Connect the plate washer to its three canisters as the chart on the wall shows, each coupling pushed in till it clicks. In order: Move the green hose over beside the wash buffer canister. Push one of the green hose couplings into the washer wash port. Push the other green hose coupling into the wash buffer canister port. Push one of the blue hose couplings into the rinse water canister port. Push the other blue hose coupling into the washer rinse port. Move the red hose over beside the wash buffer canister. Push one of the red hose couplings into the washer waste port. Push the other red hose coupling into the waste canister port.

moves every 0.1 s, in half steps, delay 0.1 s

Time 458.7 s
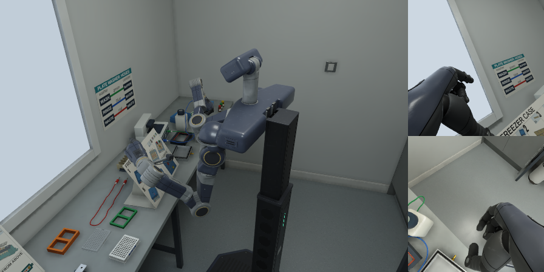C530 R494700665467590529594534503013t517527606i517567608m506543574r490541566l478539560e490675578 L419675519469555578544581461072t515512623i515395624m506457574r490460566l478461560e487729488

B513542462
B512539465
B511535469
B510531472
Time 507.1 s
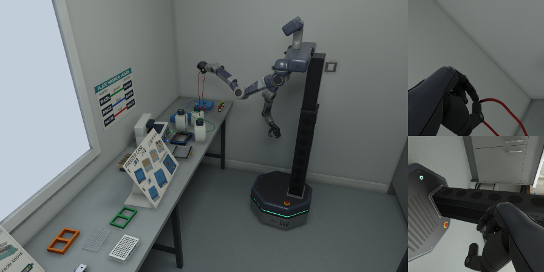C530 R643824795471570435593506465013t517527606i517567608m506543574r490541566l478539560e625721793 L486683829455573551533567433000t517462608i519448608m507456568r490458561l479460554e561693730

L532538414
L545538415497502498500i501503498
L549542420490504496500
L547546423489506495500
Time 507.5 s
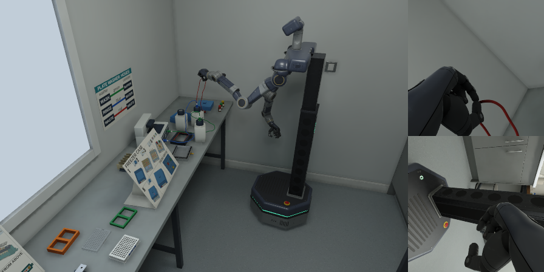C530 R643824795471570435593506465013t517527606i517567608m506543574r490541566l478539560e625721794 L490692811455573551533567433000t517462608i519448608m507456568r490458561l479460554e567707716

L545550424487506494500t500495497i500504498m500500499r500500499
L544554426484506495500l500499499
L542556428484508495500t501494496i501504497m500500498r500500498
L543560430483508494500m500500498l500499499
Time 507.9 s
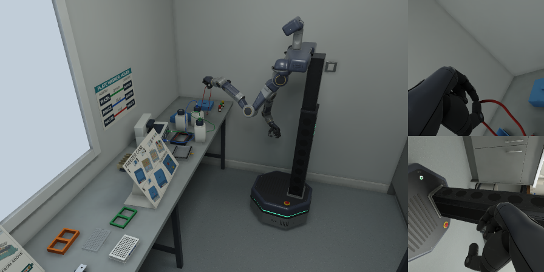C530 R643824795471570435593506465013t517527606i517567608m506543574r490541566l478539560e625721794 L500704794459579546532559426000t518462607i519448608m507456567r490458560l479460554e576717705

L541562434481508493500m500500498r499499498
L538566434481508493500t500494497l500500499
L537568436481510493500
L538570439481510493500
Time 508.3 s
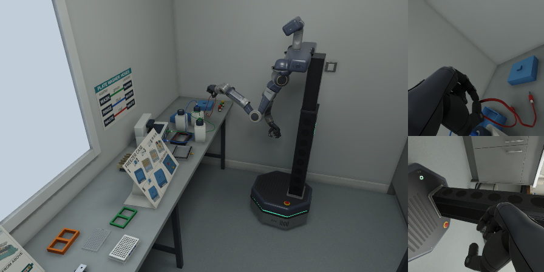C530 R643824795471570435593506465013t517527606i517567608m506543574r490541566l478539560e625721794 L507716781465585539530549418000t518461607i519447608m507456565r490458558l478459553e587723698

L537570440481508493500
L536574442481508493500
L534576446481508493500
L533578447483508494500t500496497i500504498
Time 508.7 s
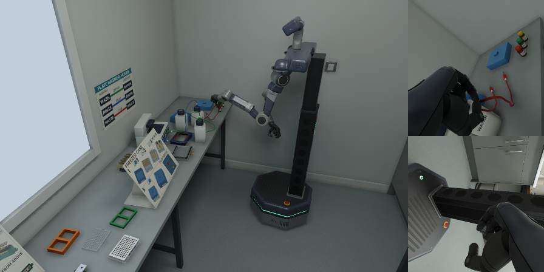C530 R643824795471571435593506465013t517527606i517567608m506543574r490541566l478539560e625721794 L516734765472592527526534410000t518461607i519447608m507456565r490458558l478459552e597727695

L531580451483508494500t500496498m500500501r500500501l501500501
L529584452483508494500m500500502r500501502
L529586457484506495500l500500502
L528584463486506496500m500500502
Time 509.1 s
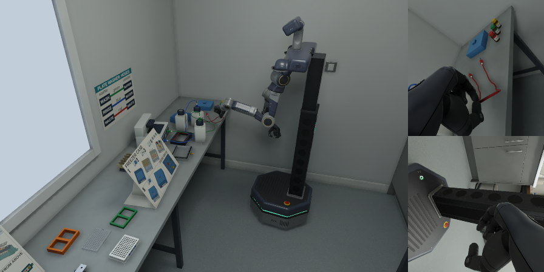C530 R643824795471571435593506465013t517527606i517567608m506543574r490541566l478539560e625721794 L523752754477596516521521405000t518461607i519447608m507456566r490458559l479459553e606729695

L522578469488504497500r500500501
L517570476492504497500l501501500
L515560483494502499500
L512548488
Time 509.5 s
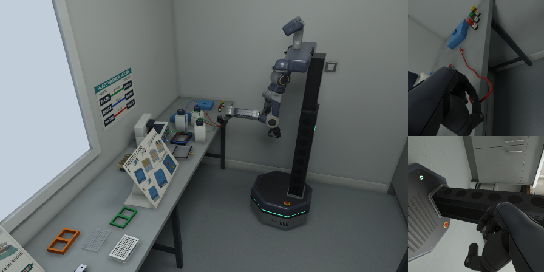C530 R643824795471571435593506465013t517527606i517567608m506543574r490541566l478539560e625721794 L528768747480598509518513403000t518461607i519447608m507456568r490458560l478459554e613730696

L510536492498500499500
L508526495
L504516498
hold
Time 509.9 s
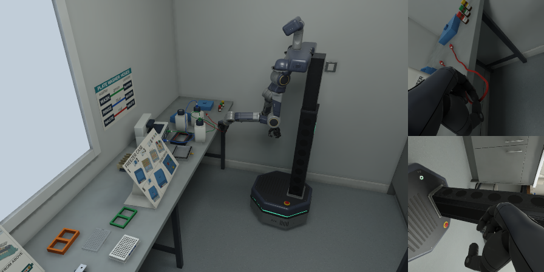C530 R643824795471571435593506465013t517527606i517567608m506543574r490541566l478539560e625721794 L530779745481598507518511402000t518461607i519447608m507456568r490458560l479460554e615730697

L503500499
hold
L503498499
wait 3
L502500501
hold
hold
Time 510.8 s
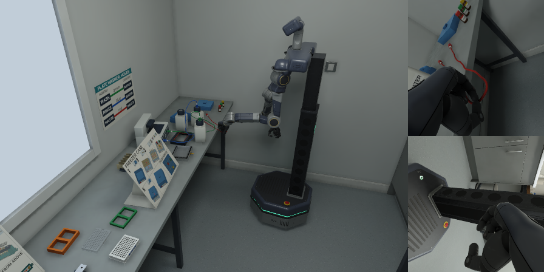C530 R643824795471571435593506465013t517527606i517567608m506543574r490541566l478539560e625721794 L530780745481598507518511402000t518461607i519447608m507456568r490458560l479460554e615730697

hold
L500498500t500497498i500502499m500500501r500500501l500500501
L500496500t500503499i500495499m499500502r500500502l500500502
L503492499t500509500i499488500m499499504r500501505l501501503
L503490499t500512500i498486500l501501503
L503486499m500500502r500501503
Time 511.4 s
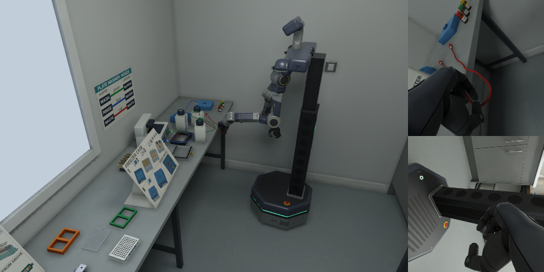C530 R643824795471571435593506465013t517527606i517567608m506543574r490541566l478539560e625721794 L530780745481598507518511402000t517462606i519445607m506456569r490459562l478460556e615730697

L500478500m500500502l500500502
L500466500500498500500r500500501
L501452498501494498500m500500502
L500436500505482496500m500501501
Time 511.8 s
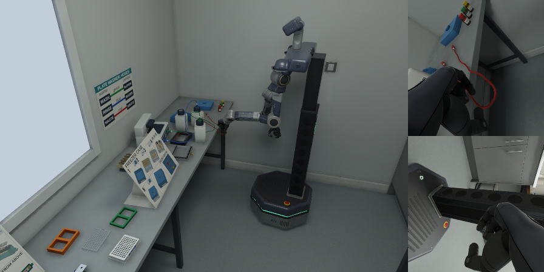C530 R643824795471571435593506465013t517527606i517567608m506543574r490541566l478539560e625721794 L530775745481598507518511402014t518473607i517432608m506455573r490460566l479461559e615730697

L498426499510470495500m500501501
L497428498511464493500
L494432499510464492500
L491438499510464492500
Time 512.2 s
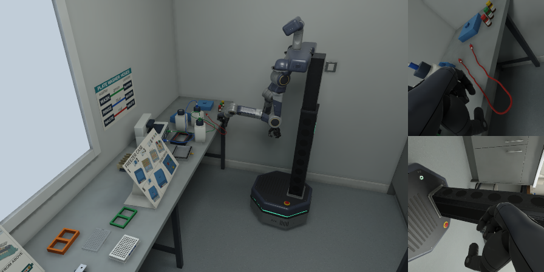C530 R643824795471570435593506465013t517527606i517567608m506543574r490541566l478539560e625721794 L529760744483598510538515409014t518473607i517432608m506456574r490460566l479461560e617731698

L491442499511464493500
L492448497511464493500
L494452499510466492500
L491454499510466492500
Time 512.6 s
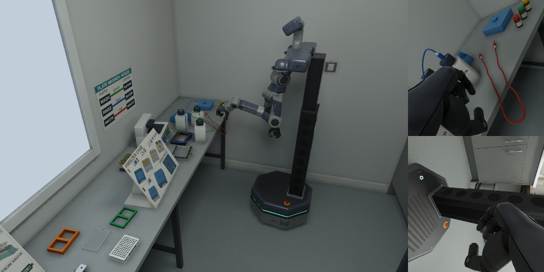C530 R643824795471571435593506465013t517527606i517567608m506543574r490541566l478539560e625721794 L527747744486598513562519424014t518474607i517432608m506457574r490460566l479461560e617731698

L491458499510464495500
L491462499510464495500
L491464499511464493500
L489468498511464493500
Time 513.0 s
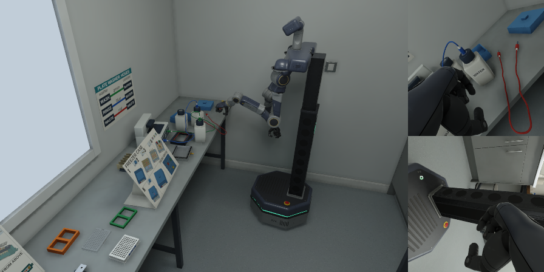C530 R643824795471571435593506465013t517527606i517567608m506543574r490541566l478539560e625721794 L525738744487598517581520445014t518474607i517432608m506457574r490460566l479461560e616730698

L490472496510464492500
L491476499510464492500
L491478499511464493500e478498494
L492482497511466493500
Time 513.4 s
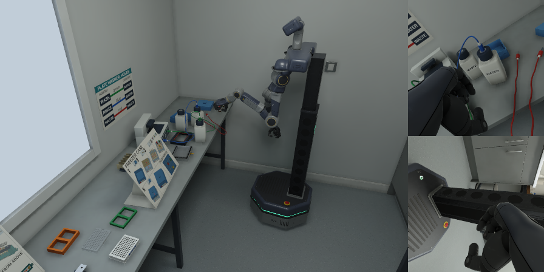C530 R643824795471571435593506465013t517527606i517567608m506543574r490541566l478539560e625721794 L523732744488597521593519467014t518474607i517432608m506457574r490460566l479461560e612730698

L492484497510464492500
L493486500510464492500
L491490499511464493500
L492494497511464493500
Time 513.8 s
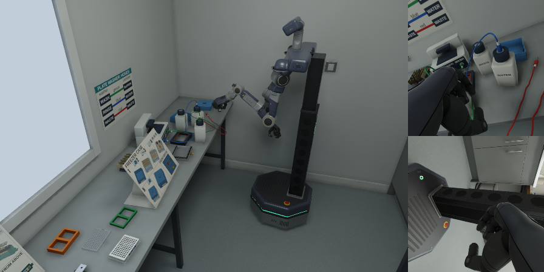C530 R643823795471571435593506465013t517527606i517567608m506543574r490541566l478539560e625721794 L520728744487596526599514499014t518474607i517432608m506457574r490460566l479461560e607730697

L495496497510464492500
L497498498510464492500
L496500500510466495500
L496504500510468495500
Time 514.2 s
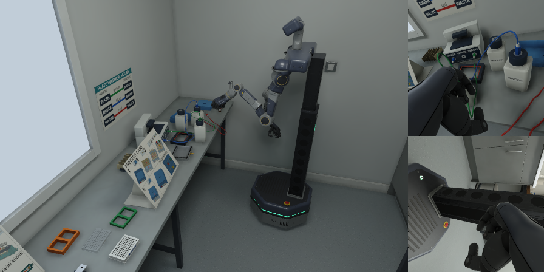C530 R643824795471571435593506465013t517527606i517567608m506543574r490541566l478539560e625721794 L518727744485594530596507527014t518474607i517432608m506457574r490460566l479461560e603729698

L498504499509470494500
L501502498506478494500
L501502498504486498500
L501502498503492499500
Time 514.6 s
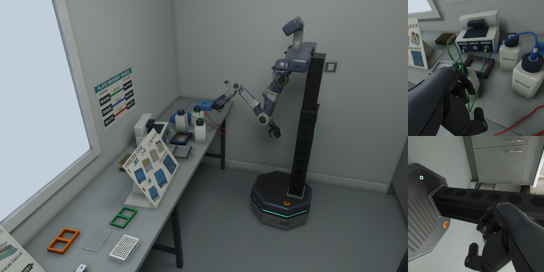C530 R643824795471571435593506465013t517527606i517567608m506543574r490541566l478539560e625721794 L517728744482593532589502546014t518474607i517432608m506457574r490460566l479461560e600728700

hold
hold
hold
B502501493
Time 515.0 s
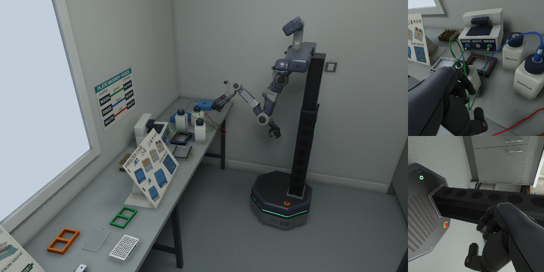C530 R643824795471571435593506465013t517527606i517567608m506543574r490541566l478539560e625721794 L517729744481593533586500550014t518474607i517432608m506457574r490460566l479461560e600728700

B507504482
B512506469
B516508458
B520510448
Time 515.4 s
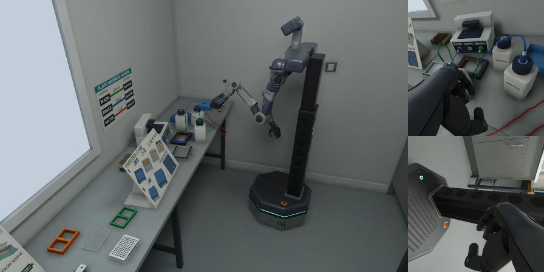C530 R643823796466571438591506458013t517527606i517567608m506543574r490541566l478539560e625721795 L514728753483593534590500544014t518474607i517432608m506457574r490460566l479461560e594728703

B524512439
B527512432
B528513428
B529513425
